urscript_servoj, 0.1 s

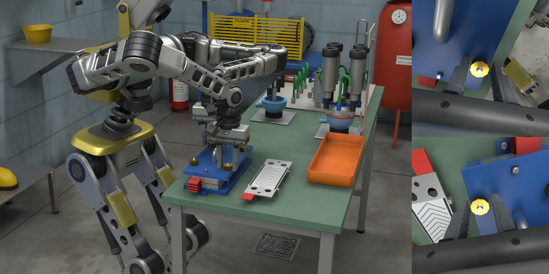R joints 115 12 -127 100 -67 57 146, 410 -38 57, 0 0 -100, -95 -30 0, 33. L joints 85 32 -93 134 82 -89 -144, 268 77 58, 0 0 -100, -92 -39 0, 33. Torso joints 323. Base. Camera 1244 -1231 708, -57 74 -36, 80 61 0
servoj([2.0056, 0.2131, -2.2134, 1.7471, -1.1738, 1.0033, 2.5416]) # right
rq_move(179) # right
servoj([1.4791, 0.5524, -1.6312, 2.3468, 1.4356, -1.5503, -2.5097]) # left
rq_move(179) # left
set_torso([0.323])
set_base([0.000, 0.000, 0.0000])

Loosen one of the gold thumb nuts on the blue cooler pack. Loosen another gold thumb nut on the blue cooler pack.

servoj([2.0362, 0.1947, -2.2478, 1.7489, -1.1340, 0.9717, 2.8108]) # right
servoj([1.4904, 0.5546, -1.6394, 2.3453, 1.4407, -1.5409, -2.8095]) # left
set_base([0.000, 0.000, -0.0003])
